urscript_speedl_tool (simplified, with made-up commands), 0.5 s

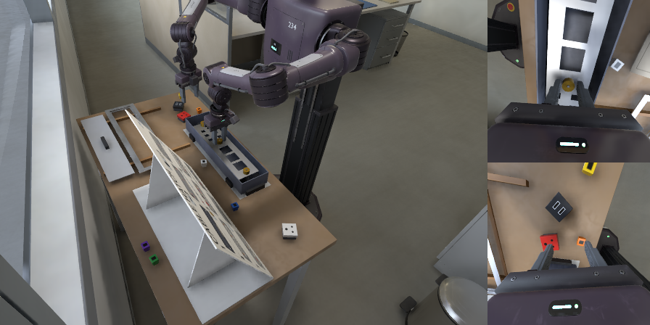R -197 737 1195, 0 100 1, 68 0 73, 62. L -51 770 944, 0 100 0, -80 0 -60, 32. Base. Camera 830, 4 69 73, 100 -6 0

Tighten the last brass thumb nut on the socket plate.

right: speedl(in_tool([0.000, 0.000, 0.000, 0.00, 0.00, 0.00]), a=5)
right: rq_move(111)
left: speedl(in_tool([0.002, 0.000, 0.000, 0.00, 0.01, -1.90]), a=5)
left: rq_move(182)
set_base([0.000, 0.000, 0.000])
